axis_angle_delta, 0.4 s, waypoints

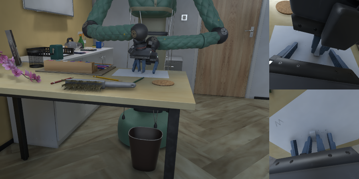R 636 31 759, -24 5 -97, -18 -98 0, 16. L 634 42 756, 73 -14 -67, -18 -98 0, 109. Base. Camera 1739 189 958, -95 -17 -27, -18 98 2

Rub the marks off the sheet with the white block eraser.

right position: 0.6 3.0 -0.1; rotation: -0.91 0.33 0.26 0.4; gripper: 0.0
left position: -0.1 0.1 -1.4; rotation: 0.18 0.98 0.03 1.5; gripper: 11.0
base: 0.0 0.0 0.0
